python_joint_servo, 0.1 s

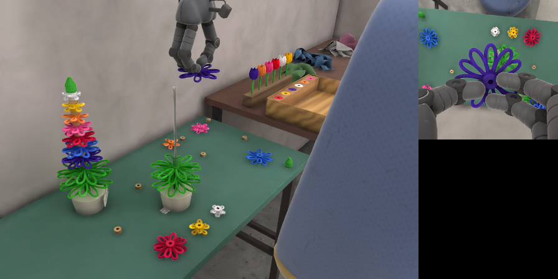R joints 131 20 -105 121 -70 33 87, 568 25 387, -1 -1 -100, -26 97 -1, 7, tips 0 -16 158, 15 20 161, -15 7 158. Torso joints 591. Camera -119 553 674, 67 -56 -49, -63 -78 3
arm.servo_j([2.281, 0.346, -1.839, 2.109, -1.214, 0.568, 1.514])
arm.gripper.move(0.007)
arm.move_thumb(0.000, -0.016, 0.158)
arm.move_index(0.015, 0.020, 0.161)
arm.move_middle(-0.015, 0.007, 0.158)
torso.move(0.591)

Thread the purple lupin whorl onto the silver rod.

arm.servo_j([2.277, 0.275, -1.824, 2.041, -1.210, 0.584, 1.524])
arm.gripper.move(0.000)
arm.move_thumb(0.000, -0.011, 0.156)
arm.move_index(0.015, 0.013, 0.158)
arm.move_middle(-0.015, 0.007, 0.157)
